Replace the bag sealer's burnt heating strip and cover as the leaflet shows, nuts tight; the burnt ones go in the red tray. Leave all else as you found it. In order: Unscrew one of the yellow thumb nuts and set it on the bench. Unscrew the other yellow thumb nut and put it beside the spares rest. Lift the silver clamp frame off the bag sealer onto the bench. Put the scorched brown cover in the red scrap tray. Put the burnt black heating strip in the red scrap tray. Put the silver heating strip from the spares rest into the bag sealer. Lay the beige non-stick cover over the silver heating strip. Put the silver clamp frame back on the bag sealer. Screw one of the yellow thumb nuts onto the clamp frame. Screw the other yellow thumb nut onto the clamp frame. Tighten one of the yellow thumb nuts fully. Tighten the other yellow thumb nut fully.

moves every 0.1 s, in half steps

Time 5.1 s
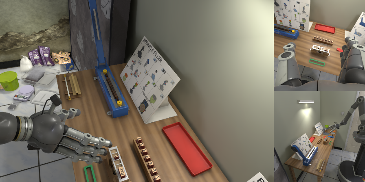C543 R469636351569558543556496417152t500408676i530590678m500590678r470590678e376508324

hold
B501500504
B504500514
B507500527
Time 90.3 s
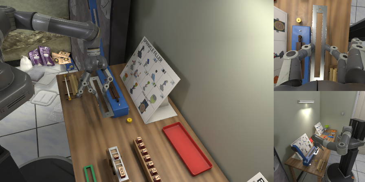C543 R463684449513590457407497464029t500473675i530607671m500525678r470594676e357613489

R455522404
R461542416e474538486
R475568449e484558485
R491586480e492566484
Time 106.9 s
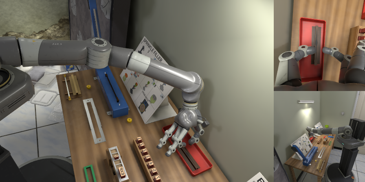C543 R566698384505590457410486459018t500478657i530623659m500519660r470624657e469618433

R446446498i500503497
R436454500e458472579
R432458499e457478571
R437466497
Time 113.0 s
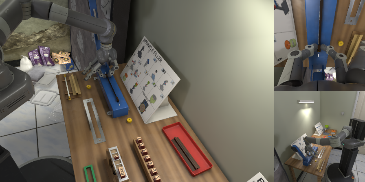C543 R469696498498600494407496464007t500483676i530625657m500513678r470625657e376599493

Rt500502499m500495498r500499501
Rt500513494i500496503m500478489r500496503
Rt500524488i500493506m500464478r500493506
Rt500528485i500493506m500459473r500493506
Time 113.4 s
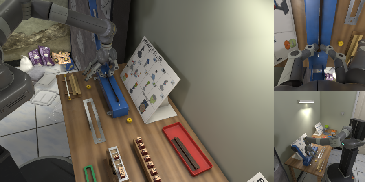C543 R469696498498600493407496464002t500485675i530620661m500511677r470620661e376599493

Ri500492506r500492506
Ri500492506r500492506
Ri500492506r500492506
Ri500492505r500492505
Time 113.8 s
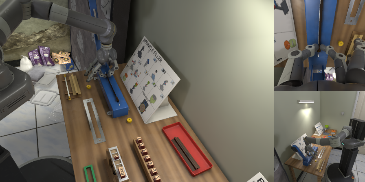C543 R469696498498600493407496464002t500486674i530611668m500511677r470612667e376599493

Ri500492505r500492505
R498502501496500499500i500492505r500492505
R498498501492500496500i500492505r500492504
R498496501488500496500
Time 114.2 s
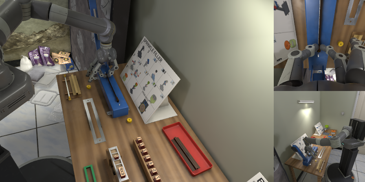C543 R469696498500599490407496465002t500486674i530602673m500511677r470602673e375600493

R498492501485500495500
R499486503483500493500i500499500r500495502
R499482503483500495500
R498478501488500496500e491512499
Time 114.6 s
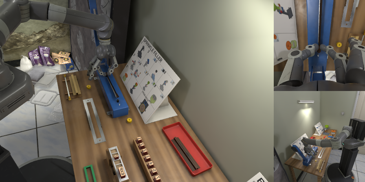C543 R469692499503598478406495465002t500486674i530599675m500511677r470596675e373603493

R500474500492500496500i500497501m500459473r500498501
R500468500497500499500
R500470500503500501500
R501484497i500497501
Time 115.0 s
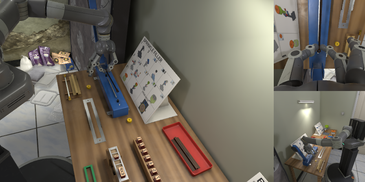C543 R469686499504597477406496465002t500486674i530597675m500511677r470595676e371601493

R501496497
hold
hold
R507498485497500499500
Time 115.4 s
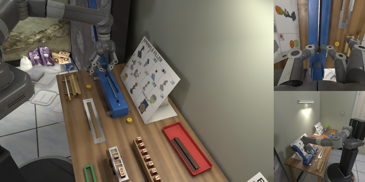C543 R469686498504597477406495465002t500486674i530594676m500511677r470595676e372600493

R515494465495498498500
R525492440493498498500
R533488420492498496500
R540488405492498495500
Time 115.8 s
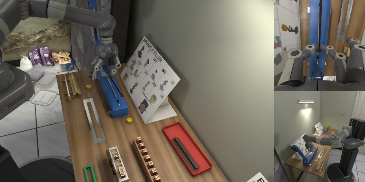C543 R475684483506596472407496464002t500486674i530594676m500511677r470595676e373600493

R542486398490498495500
R545488394490498497500
R547490394492498496500
R546492392497496497500
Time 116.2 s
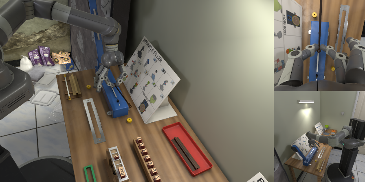C543 R484682460509594467408496462002t500486674i530594676m500511677r470595676e380599493

R546492392
R546492392500496500500
R548494391503496501500e572488493
R549496393504496501500
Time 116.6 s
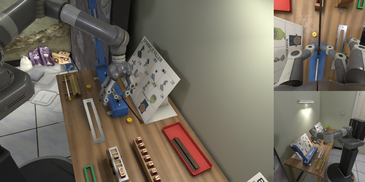C543 R494681435509595469409496459002t500486674i530594676m500511677r470595676e395595492

R550496392505496502500
R559498398508496504500
R571500408508496504500
R588502426510494505500
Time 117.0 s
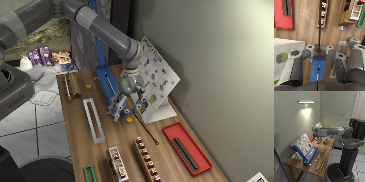C543 R508681414507597475410495456002t500486674i530594676m500511677r470595676e419590484

R601504444513494506500e626488431
R611508471515496505500e616502426
R614508493515496507500e604510422
R612508510515496507500e595510417
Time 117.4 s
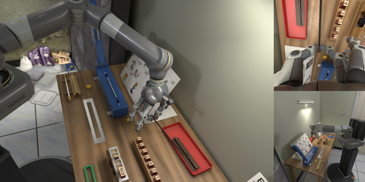C543 R533682408501599486412494452002t500486674i530594676m500511677r470595676e446589467

R607510521515498505500e585514416
R595512523513498506500e571522419
R580516522512498504500e563528422
R575518520511498502500e556532420
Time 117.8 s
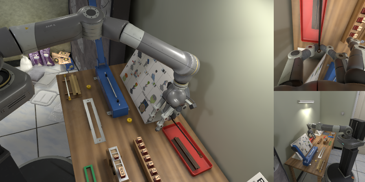C543 R553685412496600495413494451002t500486674i530594676m500511677r470595676e462594448

R562538518510498503500e545544424
R546562515509498501500e535554432
R523564511506500500500e517546460
R506548506
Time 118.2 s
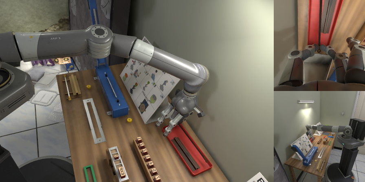C543 R561697414493600499414494450002t500486674i530594676m500511677r470595676e471605432

R500526506
hold
hold
hold
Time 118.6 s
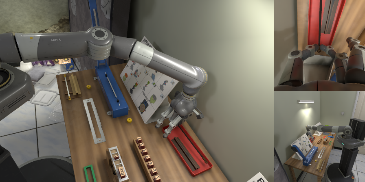C543 R561699414494600500414495450002t500486674i530594676m500511677r470595676e471607432

R498514501
R500528500
R500540500
R500542500502500499500
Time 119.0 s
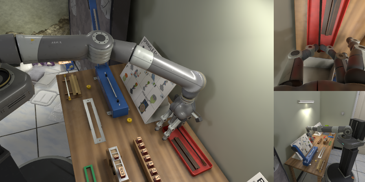C543 R561705414494600500414495450002t500486674i530594676m500511677r470595676e471610430

R498538501
R500524500
R500512500
hold
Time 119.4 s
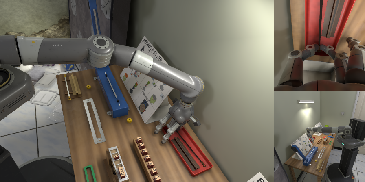C543 R561710414494600501414495450002t500486674i530594676m500511677r470595676e471613428

R500500500
hold
Rt500520490m500467481
Rt500507497m500488495
Rt500499500m500501500
Rt500498500m500502500
Rt500497500m500503500
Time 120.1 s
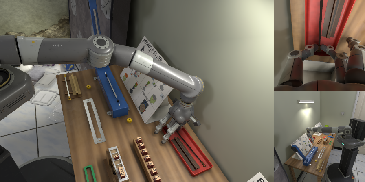C543 R561710414494600501414496450006t500484675i530594676m500513678r470595676e471613428

Rt500497500
Rt500497500m500502500
Ri500506497m500503500r500505497
Ri500518491m500504500r500516491
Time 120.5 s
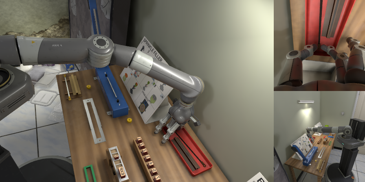C543 R561710414494600501414496450011t500481675i530595676m500516678r470595676e471613428

Rt500498501i500520489r500520488
Ri500519488r500518489
R500498500t500498501i500512491r500513491
R500494500i500510492r500509493
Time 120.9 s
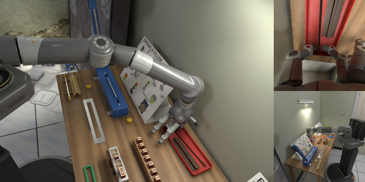C543 R561710414494600501414496450016t500479675i530617663m500519678r470616663e471613428

R500480500i500507494r500508494
R498462501
R496436499
R492420501497500499500r500501499e488450536
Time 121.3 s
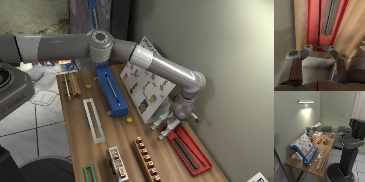C543 R561702414495600501414496450017t500479676i530624658m500519678r470624657e471607432

R475430496494500496500e472454563
R457452494491498493500e457456581
R449462493488498491500
R444466493486500490500
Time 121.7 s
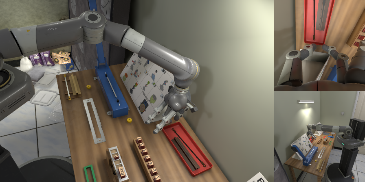C543 R553690413501600495414498449017t500479676i530624657m500519678r470625657e462597448

R433474490484500486500
R424482489482498485500
R412480487479498484500e406494592
R403478486479500482500
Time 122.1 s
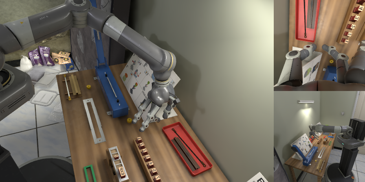C543 R537684411513598483414502449017t500479676i530624657m500519678r470625657e445591468

R395480491479500482500
R387484500481500483500
R386488507485500488500
R385494518489502493500e373512550
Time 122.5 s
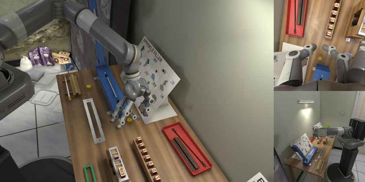C543 R513680410525593471415507448017t500479676i530624657m500519678r470625657e418591485

R388500530495504498500e378512538
R392506541498506501500
R396510548502506506500
R400512553506506511500
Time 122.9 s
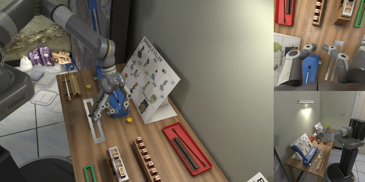C543 R489681419525592469414507450017t500479676i530624657m500519678r470625657e391592492

R404516558510506511500
R405518562511506513500
R405518566511506513500
R407520566514506514500
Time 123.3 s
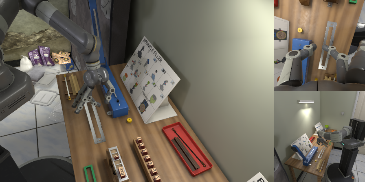C543 R468684432517596476411504455017t500479676i530624657m500519678r470625657e372586491

R407520566514508514500
R407518566514508514500
R405520566514506514500e434480481
R406520564514506514500
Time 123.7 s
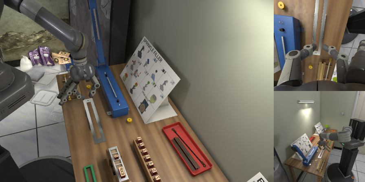C543 R447688447508599485409501460017t500479676i530624657m500519678r470625657e356581488

R407520566513506512500
R407520566513506512500
R412526562511506513500
R428538549510504511500
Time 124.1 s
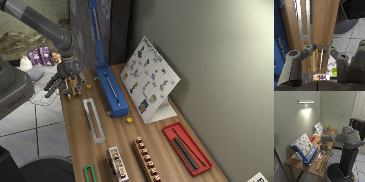C543 R426693461499600494407497464017t500479676i530624657m500519678r470625657e341578482

R449546535510502509500
R475542518
R494532506e503528508
R501516502501500502500
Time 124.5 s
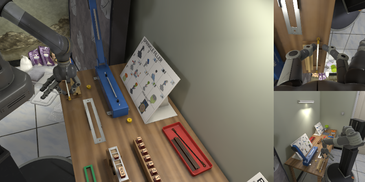C543 R419702466495600498407495465017t500479676i530624657m500519678r470625657e339583482

R500504500
hold
hold
hold
R501518502
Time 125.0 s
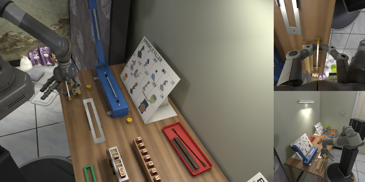C543 R419703466495600498407494465017t500479676i530624657m500519678r470625657e339584482

R501534502502502499500
R502540499
R502534499500500500500
R500520500
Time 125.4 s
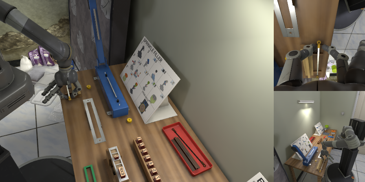C543 R420711466495600498406495465017t500479676i530624657m500519678r470625657e340590484

hold
hold
R497484499
R499468498t500498501
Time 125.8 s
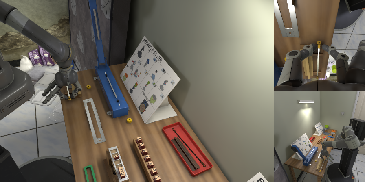C543 R420710466495600498406495465016t500479675i530624657m500519678r470625657e340589483

R503476497t500499501
R507498495
R507520495
R502530499e502530506
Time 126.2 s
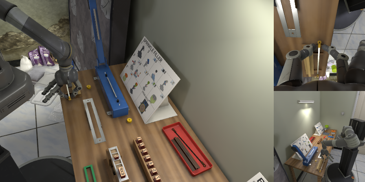C543 R421709465495600498406495465018t500478676i530624657m500519678r470625657e341588484

R500520500e494522502
hold
R499504498
hold
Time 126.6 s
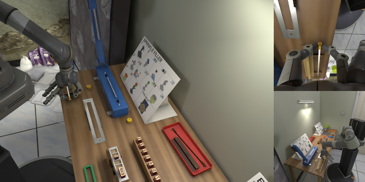C543 R421711466495600499406495465017t500479676i530624657m500519678r470625657e341591484

Rt500499500
hold
R499502498
R499486498
R499470498
R497476503
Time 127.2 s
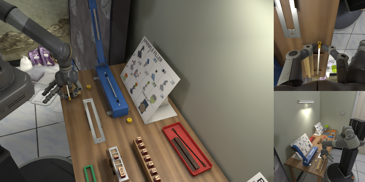C543 R421708465495600498406495465017t500478676i530624657m500519678r470625657e341588484

R494496506
R496518506
R499530503
R500522500
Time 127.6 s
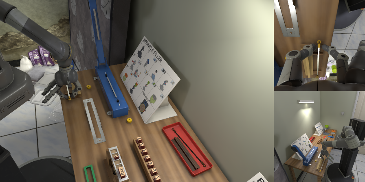C543 R420710466495600498406495465017t500478676i530624657m500519678r470625657e340590484

hold
R499504498
hold
hold
Rt500503501m500497501
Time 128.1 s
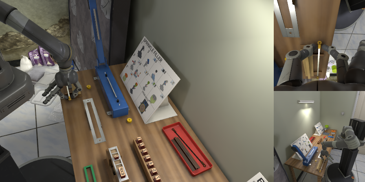C543 R420711467495600499406495465017t500479675i530624657m500519678r470625657e340590484

Rt500504501m500496501
Rm500496500
R497504499t500505500m500494500
Rt500506500m500494500
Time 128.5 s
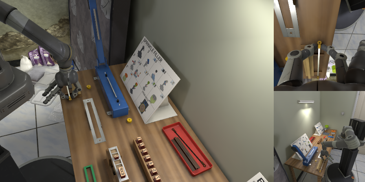C543 R420711467496600499406495465008t500482676i530624657m500514678r470625657e340590484

Rt500506500
Rt500501499m500498499
Rt500511495i500497503m500482491r500496503
Rt500522489i500493506m500466480r500493506
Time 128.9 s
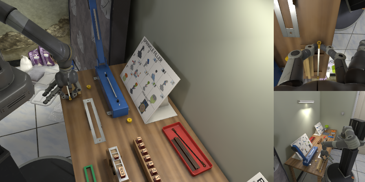C543 R420711467496600499406495465004t500484676i530623658m500511678r470623658e340590484

Rt500530483i500493506m500457471r500493506
Rt500529484i500492506m500458472r500492506
Ri500492506r500492506
Ri500492506r500492506
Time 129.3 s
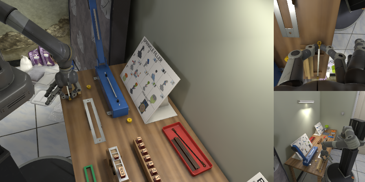C543 R420711467495600498406495465002t500486675i530614666m500511677r470614666e340591484

Ri500492505r500492505
Ri500492505r500492505
Ri500493504r500492505
R499500498503500501500i500492504r500492505
